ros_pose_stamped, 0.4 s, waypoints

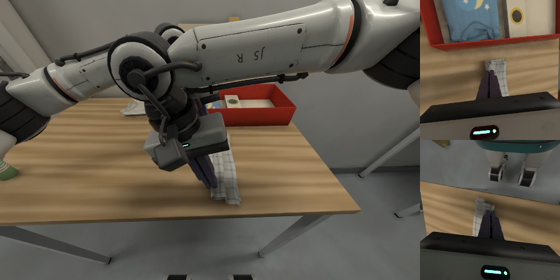R 326 -3 874, 0 -28 -96, -3 96 -28, 3. L 520 4 875, 15 -28 -95, 3 -96 28, 2. Base. Head 0 43. Camera 153 0 1169, 73 0 -68, 0 -100 0
right_pose: {position: {x: 0.3264, y: -0.0026, z: 0.8739}, orientation: {x: 0.015, y: -0.990, z: 0.143, w: 0.001}}
right_gripper: {position: 0.0027}
left_pose: {position: {x: 0.5197, y: 0.0037, z: 0.8750}, orientation: {x: 0.987, y: 0.025, z: 0.073, w: 0.142}}
left_gripper: {position: 0.0022}
base: {forward: 0.0000, left: 0.0000, turn_left: 0.000}
head: {pan: -0.001, tilt: 0.749}

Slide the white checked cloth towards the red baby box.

right_pose: {position: {x: 0.3264, y: 0.0214, z: 0.8479}, orientation: {x: 0.014, y: -0.984, z: 0.178, w: -0.002}}
right_gripper: {position: 0.0046}
left_pose: {position: {x: 0.5197, y: 0.0277, z: 0.8510}, orientation: {x: 0.982, y: 0.025, z: 0.060, w: 0.175}}
base: {forward: 0.0001, left: 0.0000, turn_left: 0.000}
head: {pan: 0.002, tilt: 0.746}
